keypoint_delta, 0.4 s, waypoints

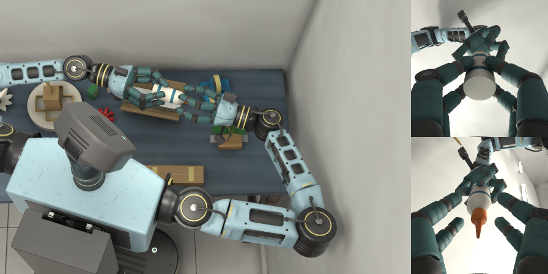R 58 1567 705, -96 0 29, -22 -65 -72, 42, tips 19 -29 131, 19 29 131, -19 29 131, -19 -30 131. L -1 1567 722, 96 0 -29, 28 13 95, 12, tips 19 14 130, 19 -14 130, -19 -14 130, -19 15 130. Base. Camera 2667, 7 93 36, 100 -7 0

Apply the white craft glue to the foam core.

R531500490502504503500498497t500500500i500501500m500501500r500499500 L455524534497508489504511511t499492498i501513495m501512495r501486495 B500500500
